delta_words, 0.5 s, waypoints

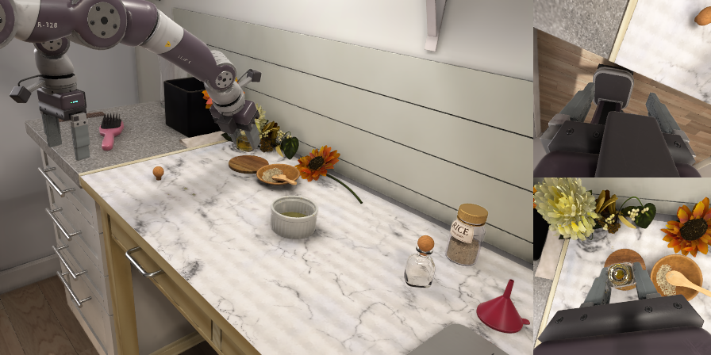R -31 389 1032, 27 83 49, 87 1 -49, 41. L -402 374 903, 0 100 0, 79 0 -61, 94. Camera 463, 2 43 90, 100 -5 0

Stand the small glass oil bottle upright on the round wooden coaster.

R left 1 down 18 away 3 tipaway 0 close 6 L right 0 tipaway 0
